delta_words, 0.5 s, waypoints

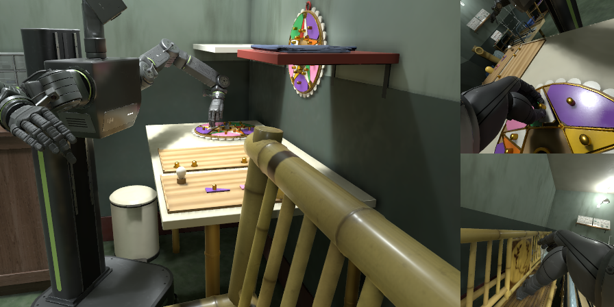R -262 178 609, 69 69 -20, 32 -54 -78, 81, tips 13 -10 103, 18 89 104, 3 90 105, -11 90 102, -24 88 86. L -76 386 1755, 0 100 0, 19 0 98, 5, tips 13 -31 104, 20 -51 105, 6 -46 105, -8 -34 52, -18 -33 47. Base. Camera 437, 0 29 96, 100 -1 0

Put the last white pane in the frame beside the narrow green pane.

R down 1 near 1 tipaway 0i500500500m500500500r500500500 L right 4 down 14 away 1 ccw 3 close 5t500496499i499503499m500500500r500500500l500500501 B500500500
